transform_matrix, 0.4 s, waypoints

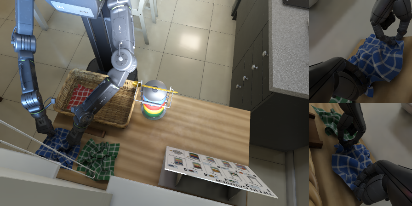R 635 -6 28, 4 2 -100, 85 53 5, 0, tips 13 36 102, 20 48 104, 5 48 104, -8 36 47, -19 35 43. L 654 125 28, 4 -2 -100, -91 42 -4, 0, tips 13 -37 102, 20 -47 104, 5 -47 104, -9 -36 47, -18 -35 43. Base. Camera 839 524 1069, -42 -5 -91, -22 97 4
right matrix: -0.528 0.848 0.041 0.635 0.849 0.528 0.021 -0.006 -0.004 0.046 -0.999 0.028; gripper: 0.000; thumb: 0.013 0.036 0.102; index: 0.020 0.048 0.104; middle: 0.005 0.048 0.104; ring: -0.008 0.036 0.047; little: -0.019 0.035 0.043
left matrix: -0.419 -0.907 0.040 0.654 -0.908 0.418 -0.021 0.125 0.003 -0.045 -0.999 0.028; gripper: 0.000; thumb: 0.013 -0.037 0.102; index: 0.020 -0.047 0.104; middle: 0.005 -0.047 0.104; ring: -0.009 -0.036 0.047; little: -0.018 -0.035 0.043
base: 0.000 0.000 0.000

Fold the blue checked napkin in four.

right matrix: -0.528 0.848 0.039 0.635 0.849 0.528 0.022 -0.006 -0.003 0.045 -0.999 0.035; thumb: 0.013 0.039 0.101; index: 0.019 0.048 0.104; middle: 0.005 0.048 0.103; ring: -0.008 0.035 0.047; little: -0.018 0.035 0.043
left matrix: -0.419 -0.907 0.039 0.653 -0.908 0.418 -0.021 0.125 0.003 -0.044 -0.999 0.036; thumb: 0.013 -0.040 0.101; index: 0.019 -0.045 0.104; middle: 0.005 -0.045 0.103; ring: -0.009 -0.036 0.046; little: -0.018 -0.034 0.044
